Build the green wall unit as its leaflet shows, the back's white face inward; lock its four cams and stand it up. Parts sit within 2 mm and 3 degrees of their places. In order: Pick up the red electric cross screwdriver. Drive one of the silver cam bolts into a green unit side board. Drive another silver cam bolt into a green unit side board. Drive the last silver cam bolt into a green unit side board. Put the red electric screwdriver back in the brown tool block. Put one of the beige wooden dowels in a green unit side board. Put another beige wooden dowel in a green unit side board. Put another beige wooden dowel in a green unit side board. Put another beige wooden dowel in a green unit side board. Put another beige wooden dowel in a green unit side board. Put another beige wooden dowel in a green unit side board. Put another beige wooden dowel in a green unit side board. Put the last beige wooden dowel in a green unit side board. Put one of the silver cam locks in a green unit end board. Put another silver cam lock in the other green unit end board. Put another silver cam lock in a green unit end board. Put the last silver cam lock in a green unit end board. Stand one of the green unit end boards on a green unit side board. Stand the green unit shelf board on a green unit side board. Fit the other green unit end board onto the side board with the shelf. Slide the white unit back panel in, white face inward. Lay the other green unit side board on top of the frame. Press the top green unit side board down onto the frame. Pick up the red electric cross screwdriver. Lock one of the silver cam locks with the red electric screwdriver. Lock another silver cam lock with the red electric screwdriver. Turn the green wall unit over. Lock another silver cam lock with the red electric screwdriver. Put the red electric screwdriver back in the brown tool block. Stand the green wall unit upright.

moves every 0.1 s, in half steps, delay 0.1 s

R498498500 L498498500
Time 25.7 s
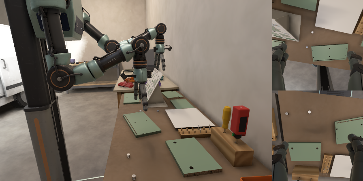C514 R502554414500600500482500598126t500425646i512574647m488574647e428521400 L538529514500600500518500402126t500575645i512426647m488426647e462496508

B503500505
B510500518
B520501534
B530502550
B537503561
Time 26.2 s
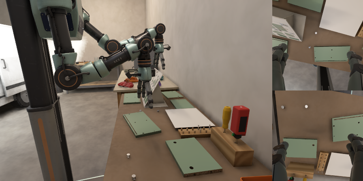C514 R509553422500600500476500597126t500425646i512574647m488574647e435521403 L538528524500600500524500403126t500575645i512426647m488426647e464496512

B541504568
B540504567
B537504564
B531503554
B524502542
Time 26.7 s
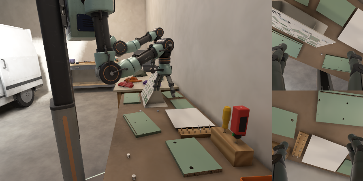C514 R536554457499600500453500588126t500425646i512574647m488574647e466521419 L539529564499600500547500412126t500575645i512426647m488426647e468496532

B513501524
hold
hold
hold
hold
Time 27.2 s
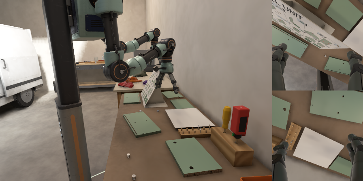C514 R539554466500600500448500585126t500425646i512574647m488574647e475521427 L536529573500600500552500415126t500575645i512426647m488426647e468496539

hold
hold
hold
hold
hold
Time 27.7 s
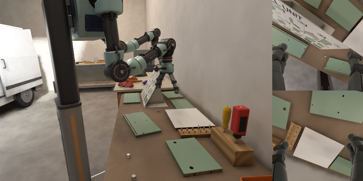C514 R540554467500600500448500585126t500425646i512574647m488574647e475521427 L536529573500600500552500415126t500575645i512426647m488426647e468496540

hold
R507500488501510498500t500502500i500498500m500498500
R521500476502520496500t500511500i500489500m500489500
R530502465502528496500t500512500i500488500m500488500
R534502458500534496500t500511500i500489500m500489500
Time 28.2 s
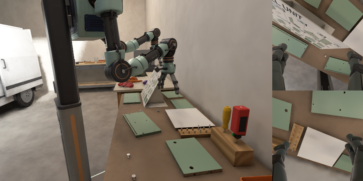C514 R542554463502600500456500590119t500431646i512567647m488567647e478521422 L536529573500600500552500415126t500575645i512426647m488426647e468496540

R536500454500538496500t500508499i500490499m500490499
R538498455500538496500t500506500i500489500m500489500
R535498456501536498500t500505500i500489500m500489500
R537498457501536498500t500506500i500488500m500488500
R538498455498538499500t500507500i500496500m500496500
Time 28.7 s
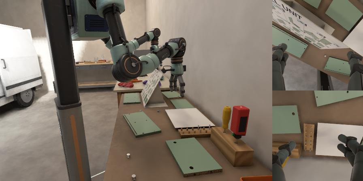C514 R552554451504600499489501599091t500443646i512551647m488551647e488516405 L536529573500600500552500415126t500575645i512426647m488426647e468496540

R535496456498538499500t500508500i500496500m500496500
R535494456498538499500t500508500i500497500m500497500
R536494454500538500500t500500501i500496500m500496500
R536494454500536500500t500511500i500487499m500487499
R533496455500536500500t500503500i500499500m500499500
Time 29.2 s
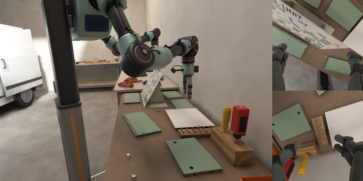C514 R563554439503600497524502597076t500451646i512544647m488544647e499508392 L536529573500600500552500415126t500575645i512426647m488426647e468496540

R535494456498536499500
R535494456498538499500t500499499
R533494457500536500500
R533492455500536500500
R534492453500538500500
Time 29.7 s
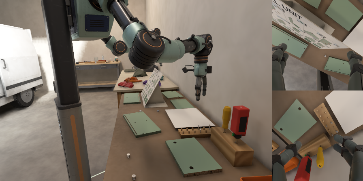C514 R572553427501600495555503583071t500455645i512543647m488543647e506499383 L536529573500600500552500415126t500575645i512426647m488426647e468496540

R533494455500536500500
R533494455500536500500
R533492457501536498500
R531492454503538499500
R531492454503538499500
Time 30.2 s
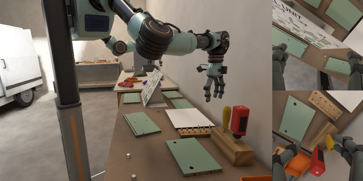C514 R582552415500600496580503560071t500455645i512543647m488543647e512492379 L536529573500600500552500415126t500575645i512426647m488426647e468496540

R531492454500538500500
R531492456501536498500
R530492454503536499500
R530492454503536499500
R528490457501536498500
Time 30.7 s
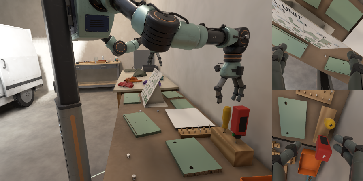C514 R591551402498600498596502529071t500455645i512543647m488543647e516486377 L536529573500600500552500415126t500575645i512426647m488426647e468496540

R525492459501534498500
R521492465502528496500
R513494477502520496500
R507494488501512498500
hold
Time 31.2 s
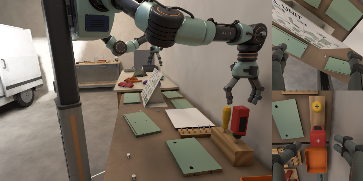C514 R597550393500600500600500504071t500455645i512543647m488543647e519483377 L536529572500600500552500415126t500575645i512426647m488426647e468496540

hold
hold
hold
hold
R493496501
hold
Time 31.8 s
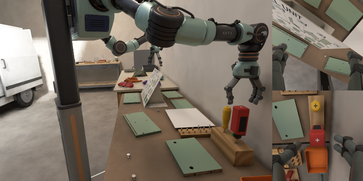C514 R597549393500600500600500503071t500455645i512543647m488543647e519483377 L536529573500600500552500415126t500575645i512426647m488426647e468496540

R494494500
hold
hold
R497518501
R500540500
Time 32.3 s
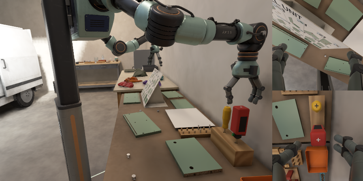C514 R597549393500600500600500503071t500455645i512543647m488543647e519482376 L536529572500600500552500415126t500575645i512426647m488426647e468496540

R500554500
R500558500
R497562501
R496560500
R496558500
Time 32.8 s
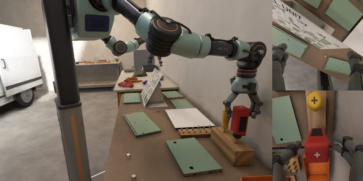C514 R597565393500600500600500503071t500455645i512543647m488543647e519490384 L536529573500600500552500415126t500575645i512426647m488426647e468496540

R496554500
R497542501
R497526501
R497512501
hold
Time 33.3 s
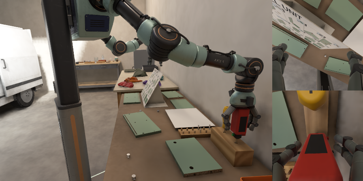C514 R597577393500600500600500503071t500455645i512543647m488543647e521494391 L536529573500600500552500415126t500575645i512426647m488426647e468496540

R496496500
hold
hold
R497498501
R498500499
R497502501
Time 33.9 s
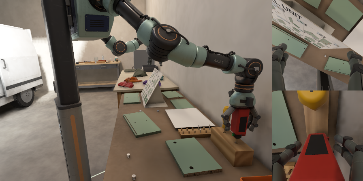C514 R597577393500600500600500503071t500455645i512543647m488543647e521494392 L536529572500600500552500415126t500575645i512426647m488426647e468496540

R497502501
R496502500
R496502500
R496502500
R497496501
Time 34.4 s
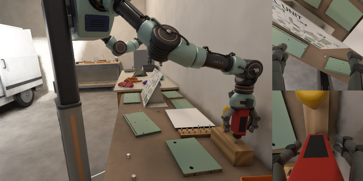C514 R597579393500600500600500503071t500455645i512543647m488543647e521495392 L536529573500600500552500415126t500575645i512426647m488426647e468496540

hold
hold
hold
hold
R496498500t500499500
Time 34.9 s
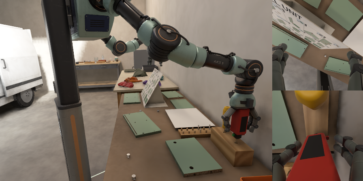C514 R597578393500600500600500503071t500455645i512543647m488543647e521495392 L536529573500600500552500415126t500575645i512426647m488426647e468496540

Rm500501500
hold
R497496501t500502501i500498500
Rt500505500i500495500
R497496501
Rt500499500i500495500
Ri500495500
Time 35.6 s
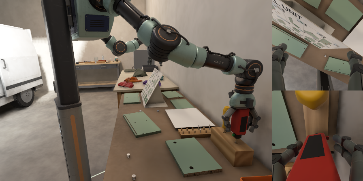C514 R597578393500600500600500503066t500459645i512540647m488544647e521495392 L536529572500600500552500415126t500575645i512426647m488426647e468496540

Ri500495500
Ri500495500
Ri500495500
Ri500495500
Ri500495500
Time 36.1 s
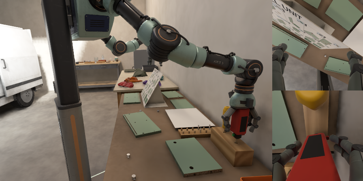C514 R597578393500600500600500503066t500456646i512533647m488544647e521495392 L536529572500600500552500415126t500575645i512426647m488426647e468496540

Ri500495500
Ri500494500
Ri500494500
Ri500494500
Ri500494500
